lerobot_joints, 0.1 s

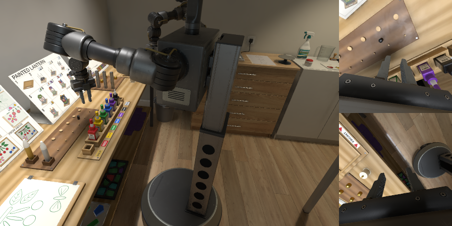R joints 129 63 -132 120 -76 11 -117, 416 -443 174, 0 0 -100, -98 18 0, 50. L joints 103 12 -116 87 -67 14 136, 560 121 111, -1 0 -100, -49 -87 0, 25. Torso joints 728. Base. Camera -164 882 668, 26 -80 -54, -94 -34 5
{"right_j1.pos": 128.5, "right_j2.pos": 62.9, "right_j3.pos": -132.3, "right_j4.pos": 120.2, "right_j5.pos": -75.7, "right_j6.pos": 10.6, "right_j7.pos": -117.2, "right_grip.pos": 46, "left_j1.pos": 102.8, "left_j2.pos": 11.8, "left_j3.pos": -116.2, "left_j4.pos": 87.2, "left_j5.pos": -67.2, "left_j6.pos": 14.0, "left_j7.pos": 135.9, "left_grip.pos": 23, "t1.pos": 728.5, "forward.pos": 0.0, "left.pos": 0.0, "turn_left.pos": 0.0}

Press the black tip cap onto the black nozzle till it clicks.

{"right_j1.pos": 128.5, "right_j2.pos": 62.9, "right_j3.pos": -132.3, "right_j4.pos": 120.1, "right_j5.pos": -75.7, "right_j6.pos": 10.6, "right_j7.pos": -117.2, "right_grip.pos": 46, "left_j1.pos": 99.0, "left_j2.pos": 12.8, "left_j3.pos": -117.6, "left_j4.pos": 78.6, "left_j5.pos": -66.5, "left_j6.pos": 13.3, "left_j7.pos": 137.7, "left_grip.pos": 23, "t1.pos": 728.6, "forward.pos": 0.0, "left.pos": 0.0, "turn_left.pos": 0.0}
